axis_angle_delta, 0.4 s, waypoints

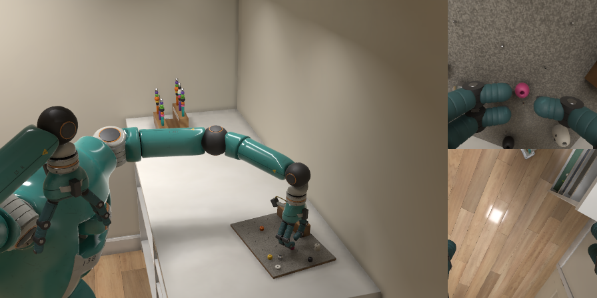R 278 -284 1166, -1 0 -100, 47 88 0, 126, tips 0 -75 146, 12 74 147, -12 74 147. L 653 274 835, 0 0 -100, 42 91 0, 18, tips 0 18 129, 12 -17 131, -12 -17 131. Base. Camera 828 -1040 1772, -26 87 -43, 96 29 0

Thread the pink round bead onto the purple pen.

right position: 0.0 0.0 0.0
left position: 0.1 0.2 -2.8; rotation: -0.01 -0.35 -0.94 0.1; gripper: 1.8; thumb: 0.0 -0.1 0.0; index: 0.0 0.0 0.0; middle: 0.0 0.0 0.0
